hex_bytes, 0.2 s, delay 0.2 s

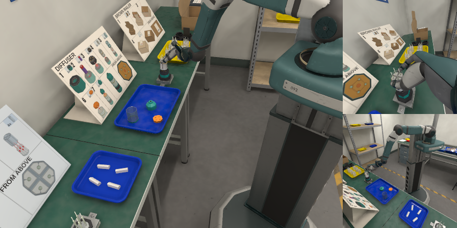R -66 630 1160, -80 57 19, 23 0 97, 18, tips 16 24 125, 15 70 125, 6 45 63. Base. Camera 758, -3 65 76, 100 5 0

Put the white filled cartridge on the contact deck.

7DE800817800800800F7D800800800800800800800800800800800800
